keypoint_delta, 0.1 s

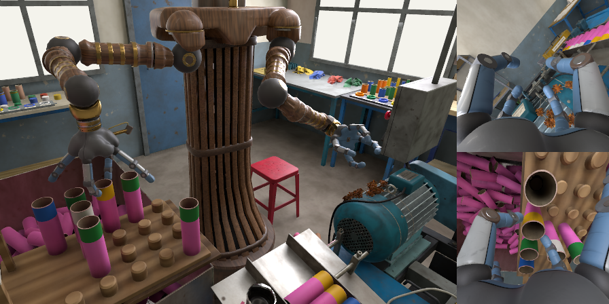R -372 497 760, 1 100 0, -1 0 -100, 60, tips 0 -40 179, 146 0 157, 0 39 179, -146 0 158. L 515 513 1012, 20 0 -98, -98 0 -20, 79, tips 0 50 179, 49 0 179, 0 -49 179, -49 0 179. Base. Camera 1598, 0 45 89, 100 -1 0

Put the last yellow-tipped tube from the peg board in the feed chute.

R500512501500501489500501509t500505500i499500501m500494500r500500501 L500500500504500501496500499i500500500m500500500r500500500 B500500500
